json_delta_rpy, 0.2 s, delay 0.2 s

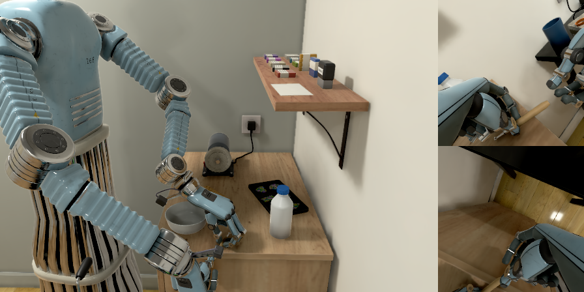R 495 -195 9, 12 99 -9, 4 -9 -99, 21, tips 16 70 127, 26 107 127, 6 107 127, -9 63 72, -21 61 63. L 508 -90 17, -3 2 -100, -99 12 3, 6, tips 16 -79 126, 25 -100 127, 7 -101 127, -10 -64 58, -22 -63 52. Camera 655 -858 616, -19 91 -38, 98 20 -1

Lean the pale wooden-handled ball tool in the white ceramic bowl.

{"right": {"position": {"x": -0.8, "y": 5.7, "z": -0.1}, "rotation": {"roll": 0.5, "pitch": 0.2, "yaw": -1.0}}, "left": {"grip": 0.00, "thumb": {"thumb_x": 0.7, "thumb_y": 1.7, "thumb_z": 1.3}, "index": {"index_x": 0.4, "index_y": -1.2, "index_z": 0.7}, "middle": {"middle_x": -0.5, "middle_y": -1.8, "middle_z": 1.0}, "ring": {"ring_x": 0.4, "ring_y": 0.4, "ring_z": 1.3}}}
